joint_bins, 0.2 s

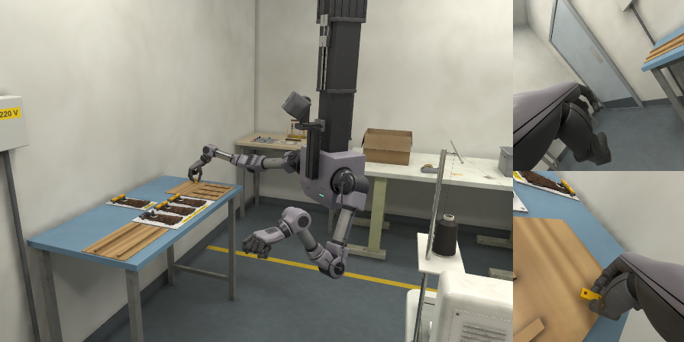R joints 41 67 43 59 -69 -21, 418 -841 17, 0 0 -100, 92 -40 0, 11, tips 15 31 124, 21 56 126, 5 60 125, -11 40 62, -27 38 56. L joints 18 11 131 7 -83 7, 549 301 71, 47 0 -88, -88 0 -47, 23, tips 15 -20 108, 23 -72 109, 5 -44 74, -11 -40 66, -27 -37 60. Torso joints 258. Base. Camera 1096 1469 773, -41 -87 -28, -90 43 1

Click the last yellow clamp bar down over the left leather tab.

133 130 131 125 122 130 1 129 127 128 128 128 128 128 128 128 128 128 127 128 128 127 128 128 128 128 128 128 62 128 128 128 128 128 128 128 128 128 128 128 128 128 128 128 128 128 128 128
